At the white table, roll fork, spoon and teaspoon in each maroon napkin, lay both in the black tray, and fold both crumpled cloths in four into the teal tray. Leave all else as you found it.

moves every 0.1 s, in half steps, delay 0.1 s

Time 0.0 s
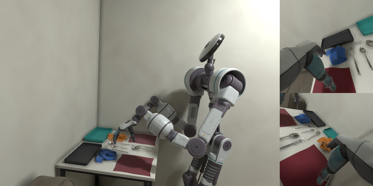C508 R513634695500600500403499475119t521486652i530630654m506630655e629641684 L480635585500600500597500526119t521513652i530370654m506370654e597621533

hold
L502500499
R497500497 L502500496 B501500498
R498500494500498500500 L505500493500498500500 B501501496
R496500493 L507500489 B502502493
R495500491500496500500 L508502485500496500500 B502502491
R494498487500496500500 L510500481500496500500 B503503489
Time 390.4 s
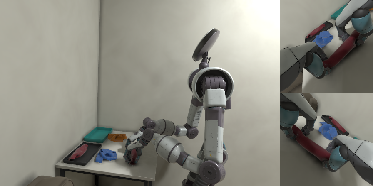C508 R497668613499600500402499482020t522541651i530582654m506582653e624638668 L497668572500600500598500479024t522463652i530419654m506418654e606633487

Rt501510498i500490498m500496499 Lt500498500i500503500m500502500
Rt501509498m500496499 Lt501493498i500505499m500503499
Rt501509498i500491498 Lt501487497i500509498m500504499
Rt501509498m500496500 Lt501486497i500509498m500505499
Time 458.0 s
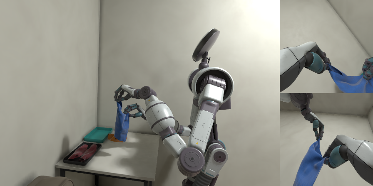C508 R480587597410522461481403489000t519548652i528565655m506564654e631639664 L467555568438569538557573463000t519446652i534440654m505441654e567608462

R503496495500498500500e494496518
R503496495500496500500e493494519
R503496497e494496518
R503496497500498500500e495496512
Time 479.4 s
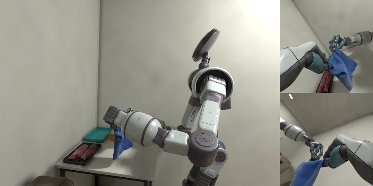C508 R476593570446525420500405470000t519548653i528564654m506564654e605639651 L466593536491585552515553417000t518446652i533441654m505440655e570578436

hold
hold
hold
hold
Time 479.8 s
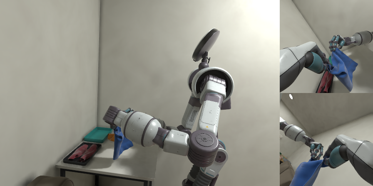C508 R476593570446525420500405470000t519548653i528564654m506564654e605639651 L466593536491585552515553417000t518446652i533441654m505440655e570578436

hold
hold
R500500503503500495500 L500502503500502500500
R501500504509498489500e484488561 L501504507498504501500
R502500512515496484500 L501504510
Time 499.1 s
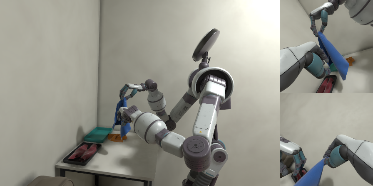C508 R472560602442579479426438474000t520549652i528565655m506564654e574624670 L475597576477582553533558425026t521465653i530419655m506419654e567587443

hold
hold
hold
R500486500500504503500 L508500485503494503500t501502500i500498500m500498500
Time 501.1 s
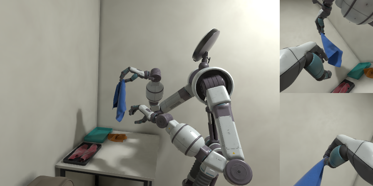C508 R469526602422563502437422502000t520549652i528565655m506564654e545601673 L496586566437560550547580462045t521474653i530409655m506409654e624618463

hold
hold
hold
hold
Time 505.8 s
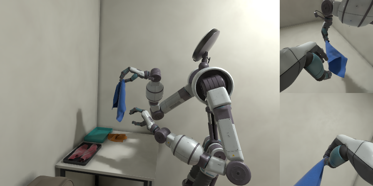C508 R469526602422563502437422502000t520549652i528565655m506564654e545601673 L494588575416517552515599491046t521475653i530409655m506409654e634628482

L492506531512490527500
L490504532512488527500
L489502533512486527500
L489502536512486527500
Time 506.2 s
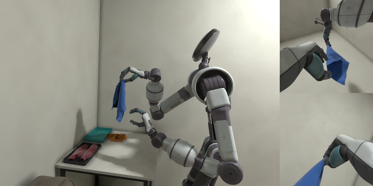C508 R469526602422563502437422502000t520549652i528565655m506564654e545601673 L492588581411496545496600501046t521475653i530409655m506409654e631634495

L487500537511486528500
L484498537511486528500
L484498540509488526500e445518552
L483496541509488526500e432514537
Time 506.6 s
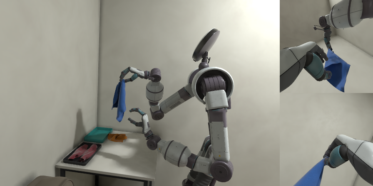C508 R469526603422563502437422502000t520549652i528565655m506564654e545601673 L489587589410472533473596508046t521475653i530409655m506409654e623639508

L481494540509486526500e424512534
L481492540511488525500e424508534
L483492538509488523500e424504528
L485492531508490519500e436500523
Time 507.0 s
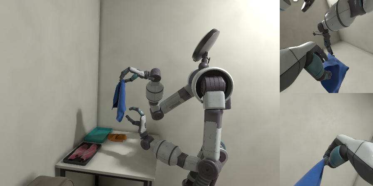C508 R469525602422563502437422502000t520549652i528565655m506564654e545601673 L485584597415453522454588511046t521475653i530409655m506409654e607641515

L490498522505494512500e455500518
L495496512502498506500e475500508
hold
hold
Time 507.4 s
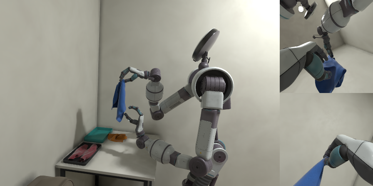C508 R469526603423563502437423502000t520549652i528565655m506564654e545601673 L484584600417448518449585512046t521475653i530409655m506409654e600641518

L502500499500500500500
hold
hold
hold
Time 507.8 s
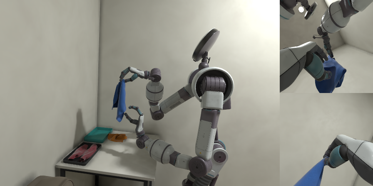C508 R469526602422563502437422502000t520549652i528565655m506564654e545601673 L484584600417447518449585512046t521475653i530409655m506409654e601641518

hold
hold
hold
hold
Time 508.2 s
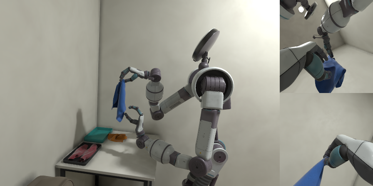C508 R469526602422563502437422502000t520549652i528565655m506564654e545601673 L484584600417447518449585512046t521475653i530409655m506409654e601641518

hold
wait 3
L494496500e489498493
L492492499e480496486
L489486496e474494482
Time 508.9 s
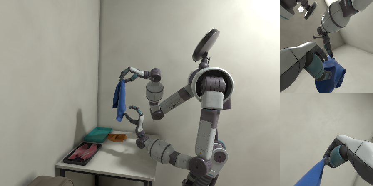C508 R469526603422563502437422502000t520549652i528565655m506564654e545601673 L483583600417447518449585512046t521475653i530409655m506409654e599640516

L489484496e477494483
L487482498
L490482501
L490482501
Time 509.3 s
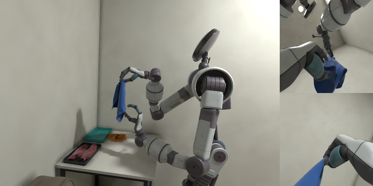C508 R469526602422563502437422502000t520549652i528565655m506564654e545601673 L481580599417447518449585512046t521475653i530409655m506409654e595639514

L491480502
L491480502
L494480502
L496478501
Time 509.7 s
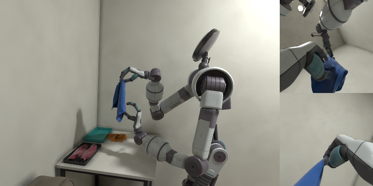C508 R469526602422563502437422502000t520549652i528565655m506564654e545601673 L479576600417448518449585512046t521475653i530409655m506409654e593639515

L497478503
L497480503
L500482503
L500486503
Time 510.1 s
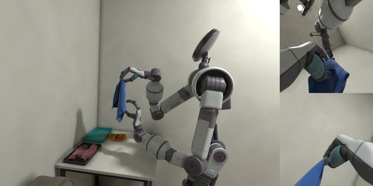C508 R469526602422563502437422502000t520549652i528565655m506564654e545601673 L478571600417447518449585512046t521475653i530409655m506409654e592639516

L500490503
hold
L500498500
hold
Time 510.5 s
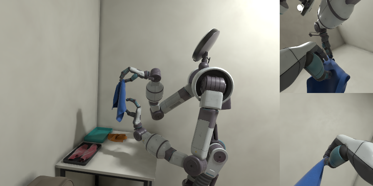C508 R469526602422563502437422502000t520549652i528565655m506564654e545601673 L478569601417447518449585512046t521475653i530409655m506409654e592639517

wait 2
L500502500t500499500i500502500
L498504501t501495499i500504499m500502499
L498504501t500499500i500502500m500501500
L498504501t500496500i500504500m500505500
L498504501i500504500
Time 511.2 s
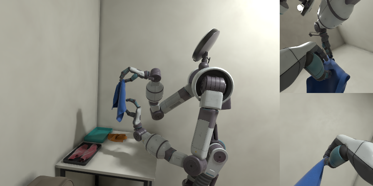C508 R469526602422563502437422502000t520549652i528565655m506564654e545601673 L478570601417447518449585512042t521473653i530412655m506410654e592639517

L498506501t500496500i500505500m500505500
Lt500496500i500505500m500505500
L497506500i500505500m500505500
Lt500497500i500504500m500505500
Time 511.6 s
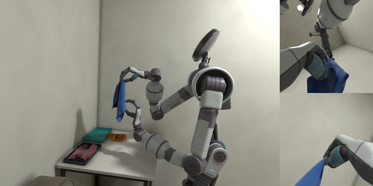C508 R469526602422563502437422502000t520549652i528565655m506564654e545601673 L478571601417447518449585512032t521469653i530418655m506416654e592639517

L497506500t500497500i500504500m500505500
L498504501t500496500i500503500m500504500
L498504501t500496500i500504500m500505500
L498504501t500496500i500504500
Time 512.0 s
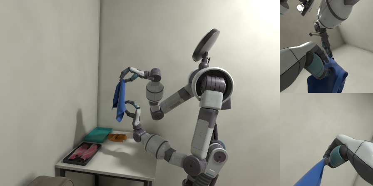C508 R469526602422563502437422502000t520549652i528565655m506564654e545601673 L477572601417447518449585512023t522465653i530422655m506422654e592639517

L498506501t500496500i500505500m500504500
L498504501t500496500m500504500
L498504501t500496500i500504500m500505500
L498504501t500496500i500503500
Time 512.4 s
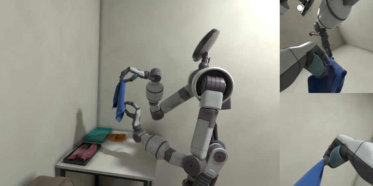C508 R469526602422563502437422502000t520549652i528565655m506564654e545601673 L477573601417447518449585512013t522461653i530427655m506427654e591639517

L498504501t500496500i500503500
Lt500496500
Lt500499500
Lt500491498i500507498m500504499
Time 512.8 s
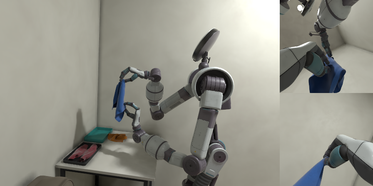C508 R469526602422563502437422502000t520549652i528565655m506564654e545601673 L477574601417447518449585512006t522456653i530430655m506430654e591639517

Lt501483494i500513495m500507497
Lt502478492i499515494m500508497
Li499514495m501506498
hold
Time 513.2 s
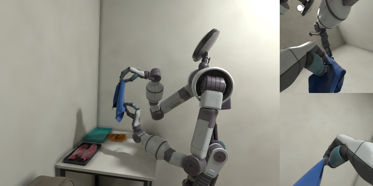C508 R469526602422563502437422502000t520549652i528565655m506564654e545601673 L477574601417447518449585512000t522451652i530434654m506436652e591639517

Lm501504498
Lt502481493i500514494m500504498
hold
Lm500504498
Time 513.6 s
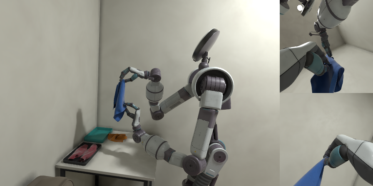C508 R469526602422563502437422502000t520549652i528565655m506564654e545601673 L477574601417447518449585512000t522451652i530435654m506436652e591639517

Li499515494
hold
hold
Lt502480493
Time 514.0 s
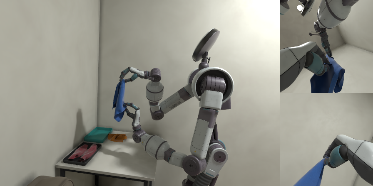C508 R469526602422563502437422502000t520549652i528565655m506564654e545601673 L477574601417447518449585512000t522451652i530435654m506437652e591639517

L500500497499500498500
L505494485498504494500t502480492m500505498
L509488474497510490500
L512486468497512487500t502480492e520492443
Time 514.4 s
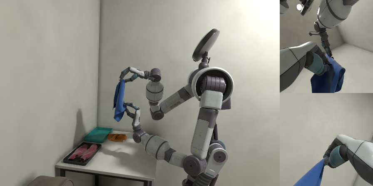C508 R469526603422563502437422502000t520549652i528565655m506564654e545601673 L477573600416450521451587512000t522450652i530434655m506437653e594639513

L511484467495512485500e520492443
L511486467495512485500
L512486468497512487500
L512484471497512487500
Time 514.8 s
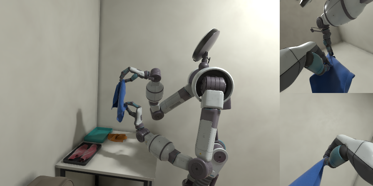C508 R469526602423563502437423502000t520549652i528565655m506564654e545601673 L480571593413460530462592513000t522451652i530434655m506437653e598637502

L509486471495510488500
L506492482496506493500
hold
hold
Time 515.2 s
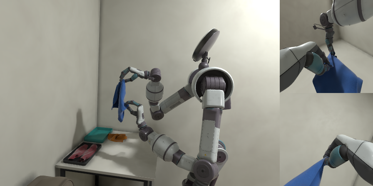C508 R469526602422563502437422502000t520549652i528565655m506564654e545601673 L481568589413467536469594513000t522450652i530435655m506437653e601636496

L498500501501500502500
hold
hold
hold
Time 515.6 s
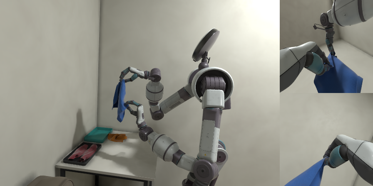C508 R469526603422563502437422502000t520549652i528565655m506564654e545601673 L481568589413466536469594513000t522450652i530435655m506437653e601636496

hold
hold
hold
hold
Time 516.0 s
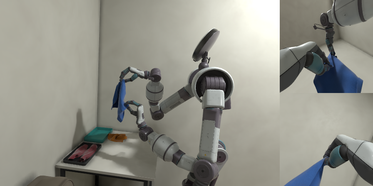C508 R469526603422563502437422502000t520549652i528565655m506564654e545601673 L481568589413466536469594513000t522450652i530435655m506437653e601636496

hold
hold
hold
hold
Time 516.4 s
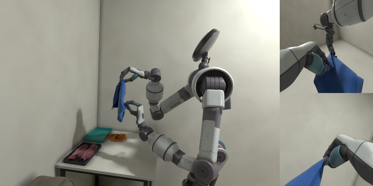C508 R469526602422563502437422502000t520549652i528565655m506564654e545601673 L481568589413466536469594513000t522450652i530435655m506437653e601636496

hold
hold
hold
hold
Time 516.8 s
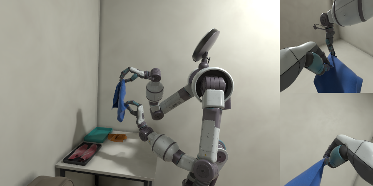C508 R469526602422563502437422502000t520549652i528565655m506564654e545601673 L481568589413466536469594513000t522450652i530435655m506437653e601636496

hold
hold
hold
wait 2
Re509520471
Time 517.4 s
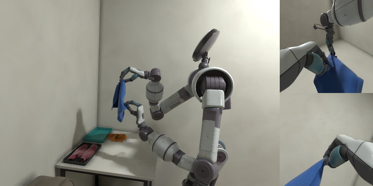C508 R469526602422563502437422502000t520549652i528565655m506564654e545601673 L481568589413466536469594513000t522450652i530435655m506437653e601636496

Re516538442
R500500497e520546425
Re522544421
Re522540418
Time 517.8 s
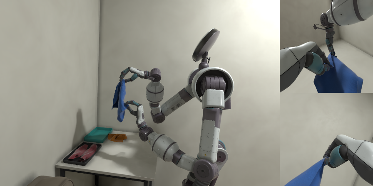C508 R469526602423563502437423501000t520549652i528565655m506564654e549609659 L481568589413466536469594513000t522450652i530435655m506437653e601636496

Re524538417
Re525534415
R500498500e527528414
Re528524413
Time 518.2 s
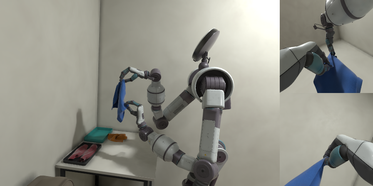C508 R469526602423563502437423501000t520549652i528565655m506564654e554616641 L481568589413466536469594513000t522450652i530435655m506437653e601636496

Re521518432
hold
hold
R500500503
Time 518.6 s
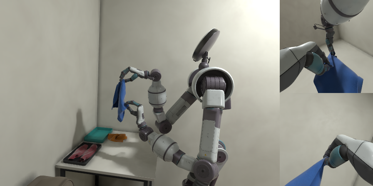C508 R469526602422563502437422501000t520549652i528565655m506564654e556618633 L481568589413466536469594513000t522450652i530435655m506437653e601636496

hold
hold
hold
hold
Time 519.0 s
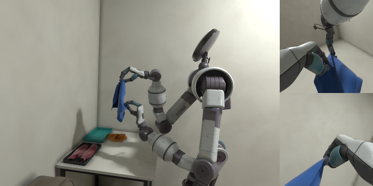C508 R469526602422563502437422502000t520549652i528565655m506564654e557618633 L481568589413466536469594513000t522450652i530435655m506437653e601636496

hold
hold
hold
R502514499e505504525 L500506487496504493500
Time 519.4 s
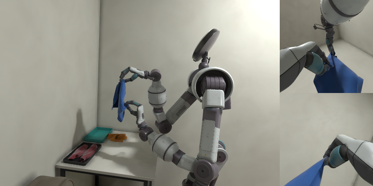C508 R469526602422563502437422502000t520549652i528565655m506564654e557618633 L481568589413466536469594513000t522450652i530435655m506437653e601636496

R503532497500500497500e508506556 L499514474493506485500
R506548498500500494500e512506582 L499522462489510478500
R510556497499500493500e512502595 L498524457486512475500
R509562498499502493500e513498602 L496524456485512473500
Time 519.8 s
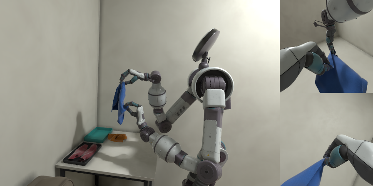C508 R470533602424565503435424501000t520549652i528565655m506564654e559619648 L481572584412478542480598509000t522450652i530435655m506437653e606632485

R509564498499500493500e513492602 L495528457485512473500
R507562499499500493500e512486597 L495526460487512472500
R508562501499500490500e520494573 L493526461487512472500
R508562501499498490500e528508539 L494526465484510472500
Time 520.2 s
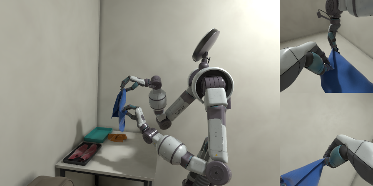C508 R472548602428569503431428502000t520549652i528565655m506564654e562618667 L480579574415503552503600498000t522450652i530435654m506437653e611625472

R510562499498498488500e537518519 L491528465482510473500
R511564501500498487500e540522513 L491528468481510474500
R511556504499498490500e541522508 L488524468481508474500
R510562505501498489500e549532495 L487530472481508474500
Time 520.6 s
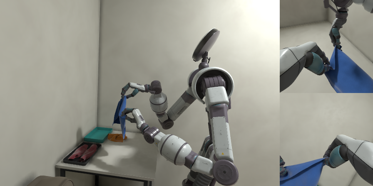C508 R474559602432574502426432502000t520549652i528565655m506564654e570622670 L479585569421523556519597486000t522450652i530435654m506437653e613619463

R509558508501498489500e546528495 L488528476482508476500
R507532505499498493500e527514501 L491514484488506486500
R503514500 L496508493496502493500
R500504500 Li499516494
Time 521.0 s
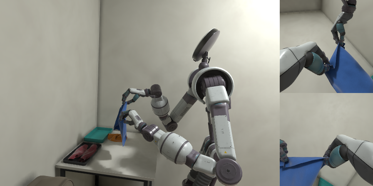C508 R476569603437578501422437501000t520549652i528565655m506564654e577625670 L477590564428539557531592475000t522450652i530435654m506437653e612616459

L498498501500498500500
hold
Lt502479492m500505498
hold
